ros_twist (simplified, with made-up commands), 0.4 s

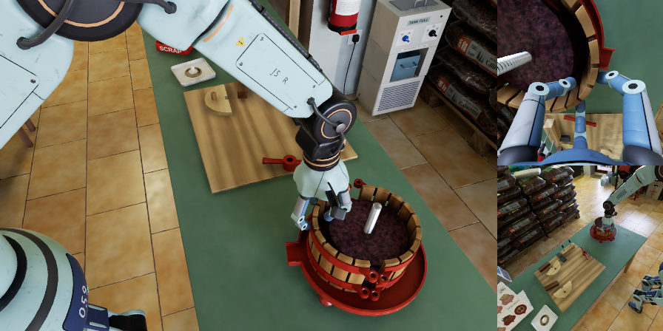R 555 0 902, 8 -6 -100, -79 60 -10, 40, tips 0 -16 146, 29 18 147, -29 18 147. Base. Camera 322 -356 1491, 17 65 -74, 96 -29 -3

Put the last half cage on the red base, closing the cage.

twist: {linear: {x: 0.021, y: -0.004, z: 0.000}, angular: {x: 0.00, y: 0.00, z: -0.02}}
gripper: {position: 0.039}
thumb: {thumb_x: 0.000, thumb_y: 0.000, thumb_z: 0.000}
index: {index_x: 0.000, index_y: -0.008, index_z: -0.002}
middle: {middle_x: 0.000, middle_y: -0.002, middle_z: -0.002}
cmd_vel: {linear: {x: 0.000, y: 0.000}, angular: {z: 0.000}}
